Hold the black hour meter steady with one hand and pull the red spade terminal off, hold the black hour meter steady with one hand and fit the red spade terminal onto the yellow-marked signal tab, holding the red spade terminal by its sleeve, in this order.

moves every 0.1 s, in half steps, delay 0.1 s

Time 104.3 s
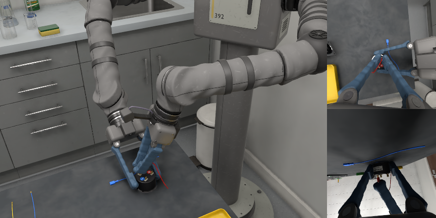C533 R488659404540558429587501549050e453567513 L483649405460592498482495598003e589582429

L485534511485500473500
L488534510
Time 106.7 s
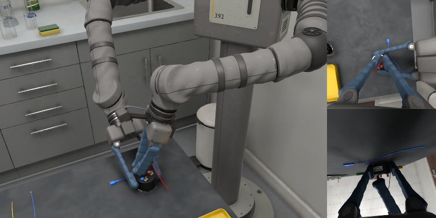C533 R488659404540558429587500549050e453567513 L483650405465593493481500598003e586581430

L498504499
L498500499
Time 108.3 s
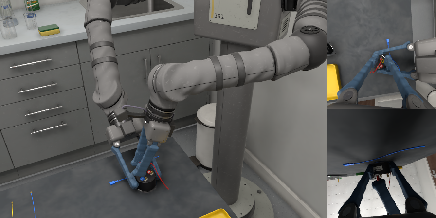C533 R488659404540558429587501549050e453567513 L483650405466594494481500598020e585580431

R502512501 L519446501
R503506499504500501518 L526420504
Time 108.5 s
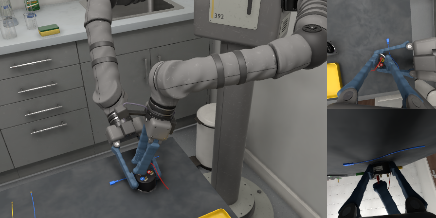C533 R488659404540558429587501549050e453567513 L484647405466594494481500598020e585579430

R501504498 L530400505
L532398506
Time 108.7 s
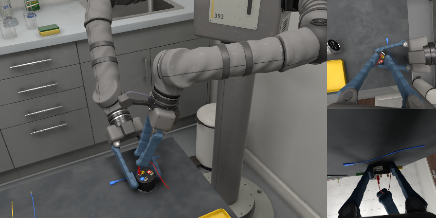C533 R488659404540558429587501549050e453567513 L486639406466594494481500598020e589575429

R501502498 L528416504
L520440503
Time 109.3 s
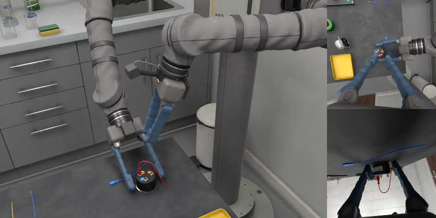C533 R488660404539559430587500549068e454566512 L491624407466594494481500598020e595564427

R495494509
R488482519
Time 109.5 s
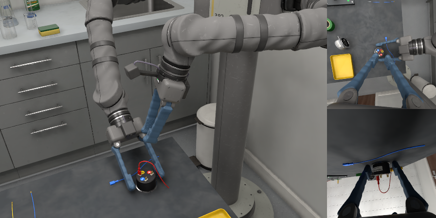C533 R488660404539559430587500549068e454566512 L491624407466594494481500598020e595564427

R479464539
R471446555
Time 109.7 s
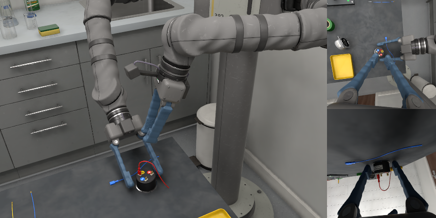C533 R487658406539559430587500549068e453565513 L491624407466594494481499598020e595564427

R462434567
R461432569
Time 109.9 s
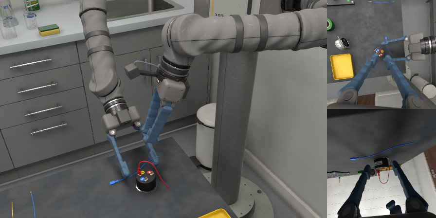C533 R484653411539559429587501549068e449561518 L491624407466594494481499598020e595564427

R470444557
R478460541
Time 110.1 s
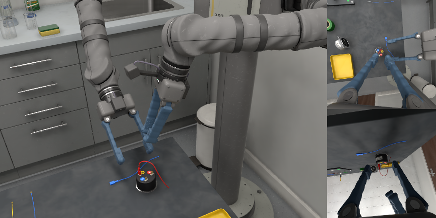C533 R480646418539559429587501549068e445554524 L491624407466594494481499598020e595564427

R490478522
hold
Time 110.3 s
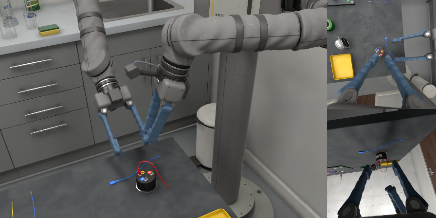C533 R478643421539559429587501549068e443550529 L491624407466594494481499598020e595564427

hold
hold
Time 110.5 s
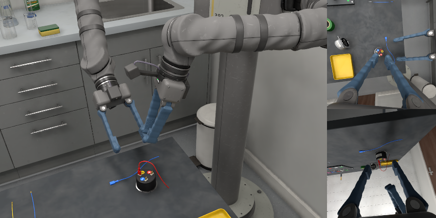C533 R478642421539559430587500549068e443549530 L491624407466594494481499598020e595564427

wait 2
R500500500
L502500501
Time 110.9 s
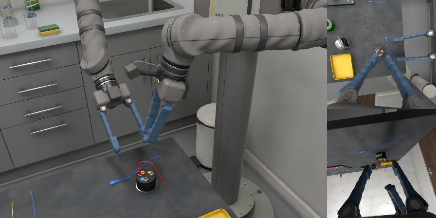C533 R478642421539559430587500549068e443549529 L491624407466594494481500598020e595564427

hold
hold
hold
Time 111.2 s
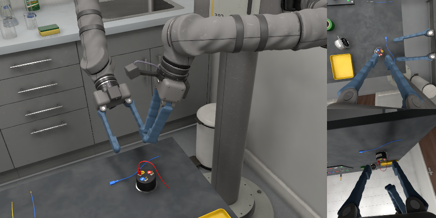C533 R478642421539559430587500549068e443548529 L491624407466594494481500598020e595564427

hold
hold
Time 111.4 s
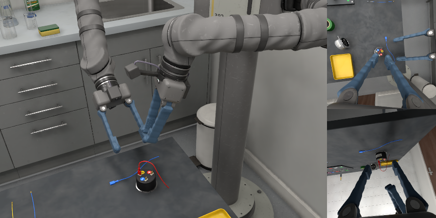C533 R478642421539559430587500549068e443548529 L491624407466594494481500598020e595564427

hold
hold
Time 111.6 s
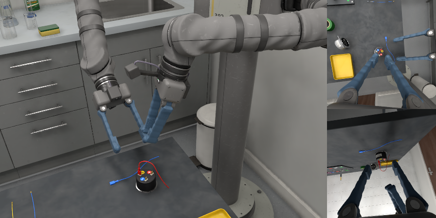C533 R478642421539559430587500549068e443548529 L491624407466594494481500598020e595564427

hold
hold
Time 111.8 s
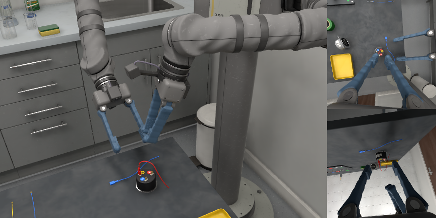C533 R478642421539559430587500549068e443548529 L491624407466594494481500598020e595564427

hold
hold
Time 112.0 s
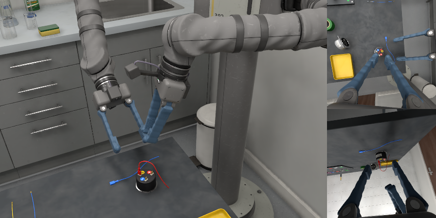C533 R478642421539559430587500549068e443548529 L491624407466594494481500598020e595564427

done
